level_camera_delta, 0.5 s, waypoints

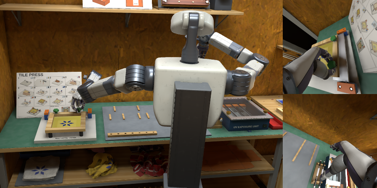R 364 463 1790, 0 100 0, 4 0 100, 96, tips 15 -12 123, 21 106 124, 4 106 125, -13 107 122, -28 104 102. L -364 768 1722, 0 100 0, 82 0 57, 29, tips 16 -26 124, 24 -70 125, 6 -70 125, -10 -40 61, -21 -40 56. Base. Camera 869, 1 36 93, 100 -4 0

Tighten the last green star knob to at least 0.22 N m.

R500500500 L499500500500615500485t501480494i499510498m500510497r499499496l500499496 B500500500
